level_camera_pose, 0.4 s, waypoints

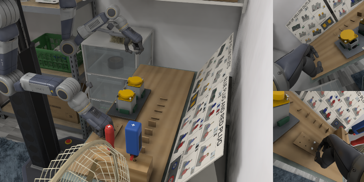R -140 711 755, 1 100 0, 95 -1 -32, 0, tips 18 35 107, 19 54 108, 7 43 70, -10 41 63, -21 39 57. L -20 581 1220, 0 100 0, -95 0 32, 6, tips 18 -32 107, 18 -62 108, 6 -44 74, -10 -40 66, -22 -39 59. Base. Camera 743, -1 55 83, 100 1 0
R465678439501600500595499468000t500500500i500500500m500500500r500500500l500500500 L495645555500600500405500532006t500500500i500500500m500500500r500500500l500500500 B500500500

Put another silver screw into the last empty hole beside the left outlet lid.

R470650452500600500587500451000t500503499i500498499l501500500
